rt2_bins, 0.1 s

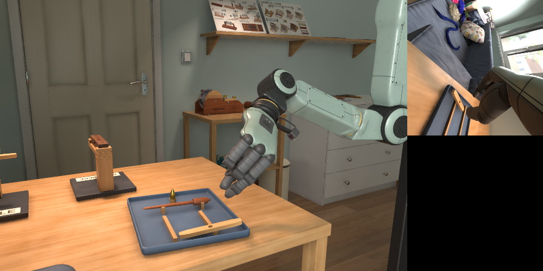R 526 193 895, 63 5 -77, 1 100 7, 16, tips 20 32 149, 21 80 150, 8 52 89, -14 49 80. Base. Camera 641 797 1124, -10 -97 -20, -99 10 0

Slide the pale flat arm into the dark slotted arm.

0 127 130 122 129 127 130 221 128 128 128 128 128 128 128 128 128 128 128 128 128 128 128
